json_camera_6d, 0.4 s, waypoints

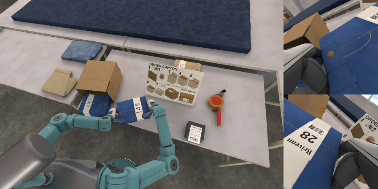R 51 108 1011, -10 51 85, -12 -86 50, 63, tips 10 9 124, 18 87 125, 4 86 125. L -166 158 1013, 30 42 86, 28 82 -50, 62, tips 10 -9 124, 18 -86 125, 4 -86 125. Base. Camera 1850, -11 -49 -87
{"right": {"position": [0.051, 0.108, 1.011], "rotation": [-0.988, 0.051, -0.144, -0.117, -0.856, 0.504], "gripper": 0.063, "thumb": [0.010, 0.009, 0.124], "index": [0.018, 0.087, 0.125], "middle": [0.004, 0.086, 0.125]}, "left": {"position": [-0.166, 0.158, 1.013], "rotation": [0.911, -0.392, -0.129, 0.282, 0.819, -0.500], "gripper": 0.062, "thumb": [0.010, -0.009, 0.124], "index": [0.018, -0.086, 0.125], "middle": [0.004, -0.086, 0.125]}, "base": [0.000, 0.000, 0.000]}

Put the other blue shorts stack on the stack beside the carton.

{"right": {"position": [0.046, 0.108, 1.010], "rotation": [-0.987, 0.057, -0.152, -0.127, -0.857, 0.500], "gripper": 0.062, "thumb": [0.015, 0.008, 0.124], "index": [0.021, 0.085, 0.126], "middle": [0.004, 0.086, 0.125]}, "left": {"position": [-0.160, 0.156, 1.009], "rotation": [0.912, -0.387, -0.137, 0.275, 0.823, -0.497], "gripper": 0.062, "thumb": [0.015, -0.008, 0.124], "index": [0.021, -0.085, 0.125], "middle": [0.004, -0.086, 0.125]}, "base": [0.004, 0.021, 0.000]}
